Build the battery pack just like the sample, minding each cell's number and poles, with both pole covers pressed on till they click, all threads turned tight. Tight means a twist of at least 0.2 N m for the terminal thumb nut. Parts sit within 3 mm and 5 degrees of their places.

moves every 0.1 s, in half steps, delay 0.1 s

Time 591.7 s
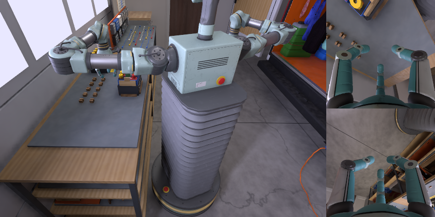C540 R617622549500600500400500499034t500475646i522512647m478512647e673574508 L419622479500600500596500471060t500537647i532481647m467480647e401572411

hold
hold
hold
hold
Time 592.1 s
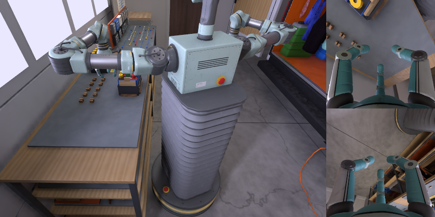C540 R617622549500600500400500499034t500475646i522512647m478512647e673574508 L419622479500600500596500471060t500537647i532481647m467480647e401572411

hold
hold
hold
hold
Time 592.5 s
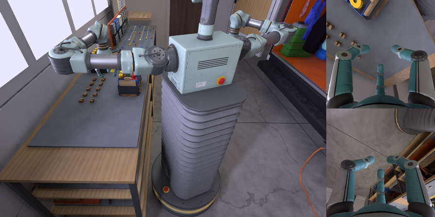C540 R617622549500600500400500499034t500475646i522512647m478512647e673574508 L419622479500600500596500471060t500537647i532481647m467480647e401572411

done
